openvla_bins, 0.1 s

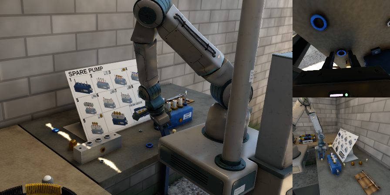R 83 161 1279, 31 84 44, -36 -32 88, 41. Base. Camera 587, 4 -94 -33

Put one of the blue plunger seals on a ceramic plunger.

128 128 128 128 128 128 35 128 128 128
